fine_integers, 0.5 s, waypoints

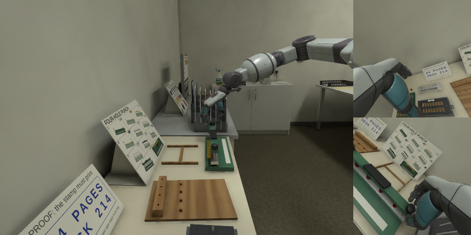R 584 -643 122, 0 -1 -100, 100 6 0, 37, tips 21 29 153, 34 87 155, 9 87 155. L 725 149 589, 0 0 -100, -99 -12 0, 119, tips 22 14 152, 30 -130 154, 6 -130 154. Camera 868 541 479, -7 -96 -26, -100 8 -4
58418,-64300,12190,21487,22826,-94,3713,2102,2913,15304,3368,8666,15497,868,8666,15463,72489,14899,58920,-23473,20865,24,11900,2151,1358,15193,2991,-12961,15359,581,-13015,15447

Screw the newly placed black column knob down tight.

58565,-64421,12233,14587,27658,74,3740,2100,2912,15306,3368,8661,15499,868,8660,15467,72463,14883,58941,-23472,20863,26,11900,2151,1358,15193,2991,-12961,15359,581,-13015,15447
